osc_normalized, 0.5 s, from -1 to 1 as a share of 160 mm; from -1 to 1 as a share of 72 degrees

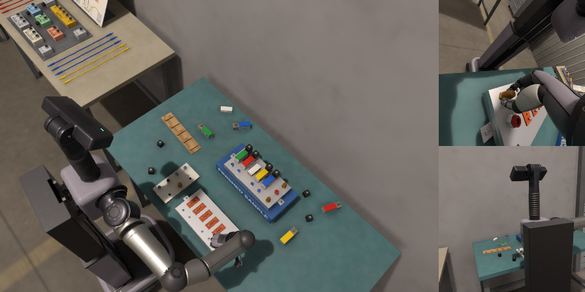R 317 -396 900, 1 -1 -100, -60 80 -1, 5, tips 12 27 104, 13 52 105, 5 36 56, -9 34 50. Base. Camera 65 -663 2323, 33 39 -86, 81 -59 4

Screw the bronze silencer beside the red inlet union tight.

[0.000, 0.003, -0.002, 0.004, 0.003, -0.819, 1.00, 0.005, 0.042, -0.019, 0.004, -0.037, -0.025, 0.000, 0.007, -0.009, 0.000, 0.012, -0.012, 0.000, 0.000, 0.000]
